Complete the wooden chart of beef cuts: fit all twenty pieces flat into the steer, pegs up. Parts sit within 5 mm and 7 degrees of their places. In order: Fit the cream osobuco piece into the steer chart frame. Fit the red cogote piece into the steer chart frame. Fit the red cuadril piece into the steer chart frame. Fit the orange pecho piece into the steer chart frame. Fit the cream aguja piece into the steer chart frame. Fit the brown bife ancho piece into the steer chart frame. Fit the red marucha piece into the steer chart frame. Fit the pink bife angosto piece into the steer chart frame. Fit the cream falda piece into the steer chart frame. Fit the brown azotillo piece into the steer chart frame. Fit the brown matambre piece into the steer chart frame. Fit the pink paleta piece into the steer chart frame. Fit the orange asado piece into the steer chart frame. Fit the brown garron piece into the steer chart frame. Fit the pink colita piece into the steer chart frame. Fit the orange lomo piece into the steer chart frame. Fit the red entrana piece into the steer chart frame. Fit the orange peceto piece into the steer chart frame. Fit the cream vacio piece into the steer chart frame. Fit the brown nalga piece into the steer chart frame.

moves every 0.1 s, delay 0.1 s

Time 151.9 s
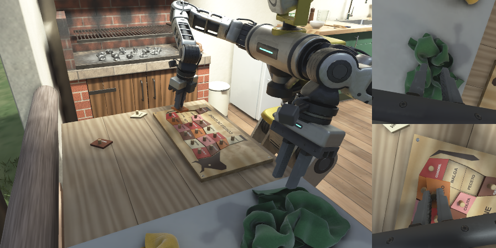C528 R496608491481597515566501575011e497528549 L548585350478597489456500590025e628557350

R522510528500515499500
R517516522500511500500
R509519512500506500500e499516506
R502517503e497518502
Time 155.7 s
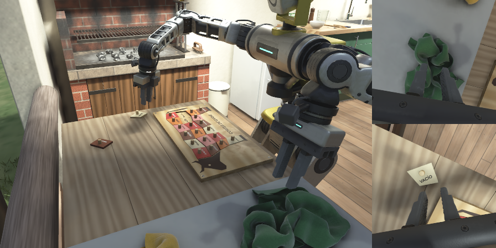C528 R458610505489599507549499587025e500538561 L548585350478597489456500590025e628558350

R486502500
R494501500500499500500
hold
hold
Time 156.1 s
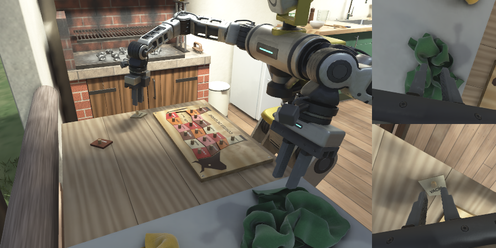C528 R451611505490599505543500590025e499540558 L548585350478597489456500590025e628558350

R499508500
R498516501
R498521501
R498521501
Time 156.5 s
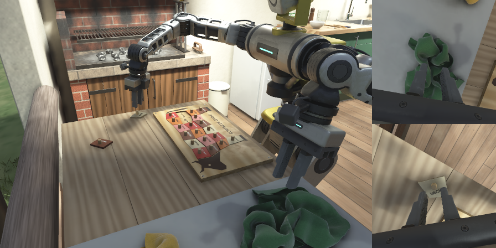C528 R451614505489599506543500590025e498541558 L549585350478597489456500590025e628558350

R498517501e498505497
R498512501e499502498
Re499500498
R501502500
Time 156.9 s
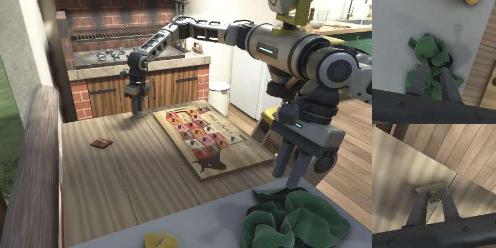C528 R450622505489599506543500590025e497544556 L548585350478597489456500590025e628557350

hold
R500500500500499500483
hold
hold
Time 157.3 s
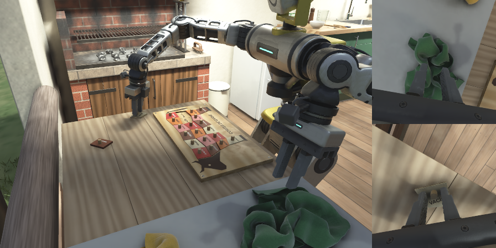C528 R450622505489599506543500590025e497543556 L549585350478597489456500590025e628558350

hold
hold
hold
hold
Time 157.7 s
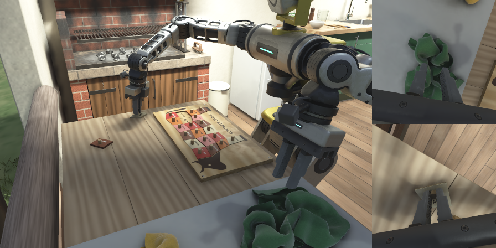C528 R450622505489599505543500591011e497543556 L549585350478597489456500590025e628558350

hold
R500500500500500500497
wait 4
R502491500
R505480499500499500500
R513471495499495499500
R524469492499490498500
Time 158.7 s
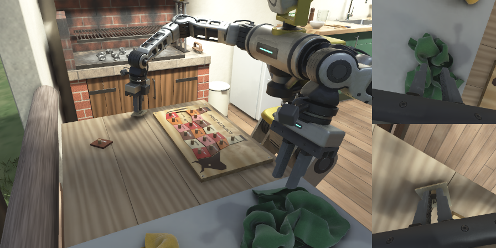C528 R451618505489599505542500591011e498542558 L548585350478597489456500590025e628557350

R534477488499486498500
R541489487500484497500
R543496486500483496500
R543499485499483496500
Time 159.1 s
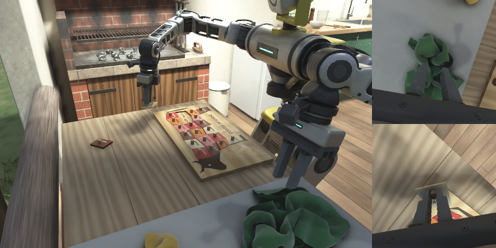C528 R465608501491600502524500597011e501538562 L549585350478597489456500590025e628558350

R544501485500483496500e500496499
R544501485500483497500
R543501485500483497500
R542503486500483496500
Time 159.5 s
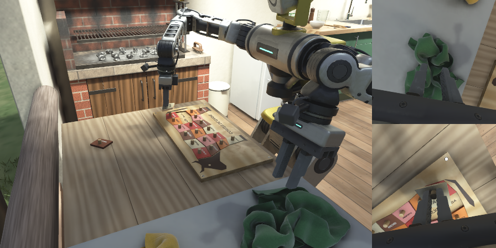C528 R484608494496600500498499600011e501537562 L549585350478597489456500590025e628558350

R535510488501486497500
R526517491500490498500
R514519495500494498500
R504516499
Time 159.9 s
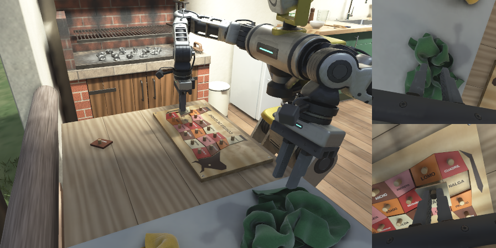C528 R499612489500600501477499597011e499538558 L549585350478597489456500590025e628558350

R500509500
R500503500
hold
hold
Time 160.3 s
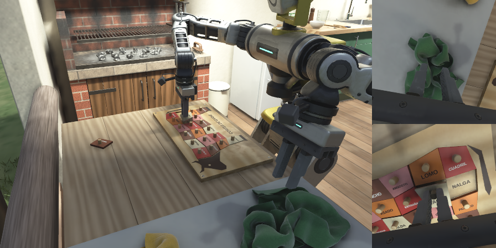C528 R501617488501600501475500597011e498541557 L548585350478597489456500590025e628558350

R500501500
R499503500500501500500
R499504500
R498503500
R498503499
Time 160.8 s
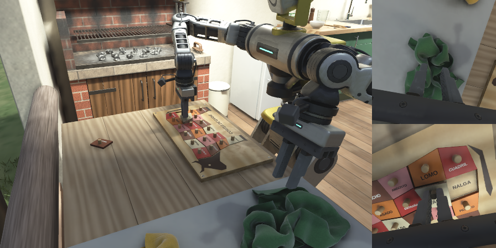C528 R500618488501600501476500597011e497541557 L548585350478597489456500590025e628558350

R498502499e499497497
R499502500
R499502500
R500503499499500503500
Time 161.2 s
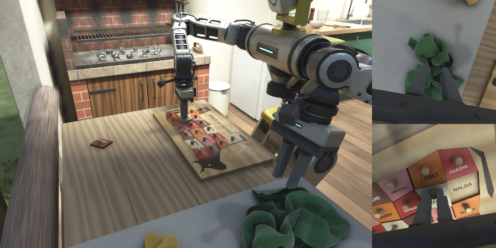C528 R500619488501600501476500597011e497541556 L549585350478597489456500590025e628557350

R501503499498500507500
R501502499497500509500
R501501499498500507500
R501501499499500504500
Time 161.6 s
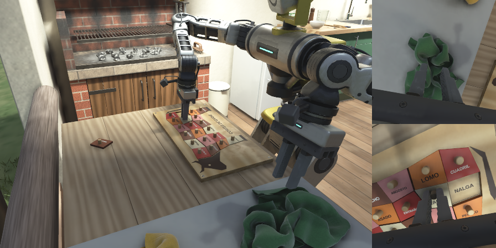C528 R500620488492600498476500597011e497541557 L549585350478597489456500590025e628557350

R501501499
hold
hold
R501501500500500500514
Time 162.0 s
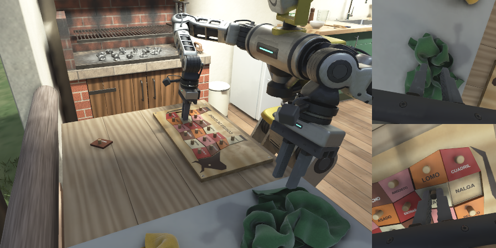C528 R500620488488599497476500597011e497541556 L549585350478597489456500590025e628557350

hold
R500500500
hold
R498495499
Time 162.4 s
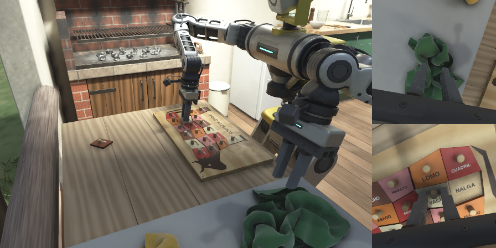C528 R500620488488599497476500597025e497542556 L549585350478597489456500590025e628557350

R496486498
R488479494500500501500
R476477487500501503500
R465482480499501504500e495489484
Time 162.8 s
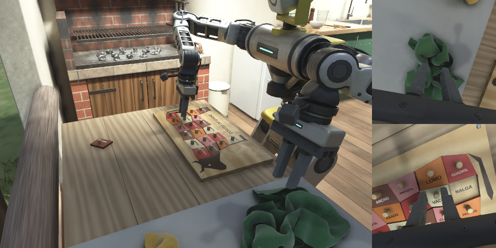C528 R497614486487599497476500597025e498539556 L549585350478597489456500590025e628557350

R458492476499502504500e492494479
R455498474499502505500e491498476
R454500473499502505500
R454500473499502505500
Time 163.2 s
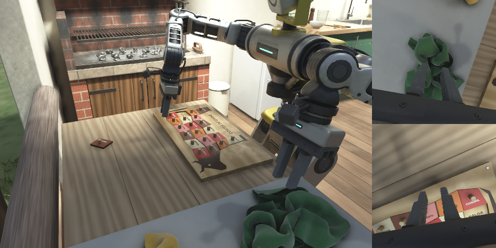C528 R478610475480598496479499598025e494536548 L549585350478597489456500590025e628558350

R454500473498501505500
R454501473498501506500
R454501473499502506500
R455501474499502505500
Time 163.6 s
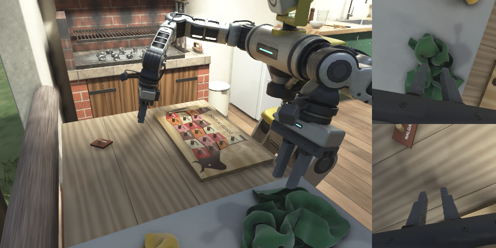C528 R458610463473596495481500598025e491539535 L549585350478597489456500590025e628558350

R455500474499502505500
R458500476499502506500e499508464
R463501479499501505500e501508467
R471501483499501504500e502509472
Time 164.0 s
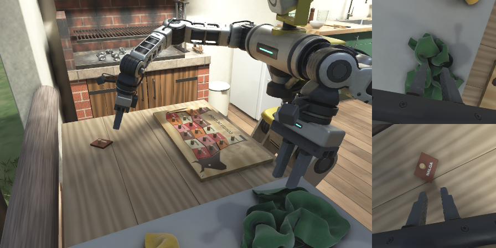C528 R439610453466594495484500599025e490542520 L548585350478597489456500590025e628558350

R479503488499501503500e503507480
R487502493
R494501497
hold
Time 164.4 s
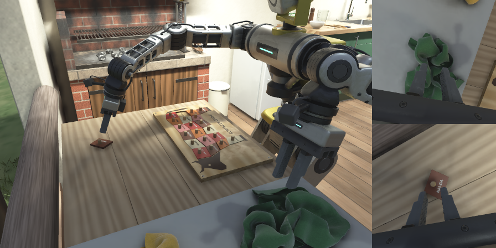C528 R431611448464593494485500599025e491545510 L548585350478597489456500590025e628558350

hold
hold
R497508500
R494516500
R492521499
